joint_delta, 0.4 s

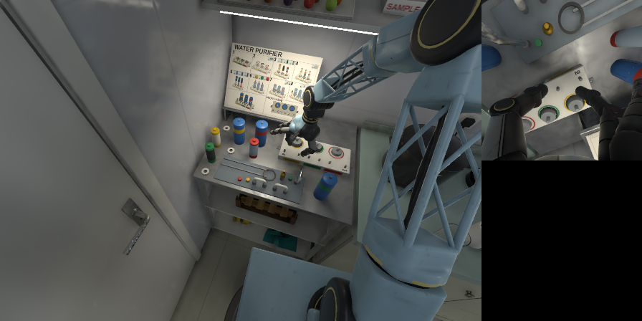R joints 3 37 18 110 -14 33 -34, 676 138 921, 3 6 -100, 54 84 7, 52, tips 0 -38 176, 30 125 157, 0 37 178, -30 125 157. Torso joints 532. Base. Camera 11 221 1674, 57 15 -81, 25 -97 0

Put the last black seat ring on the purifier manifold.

R429431462595614444741501t500500500i500500500m500500500r500500500 B500500500
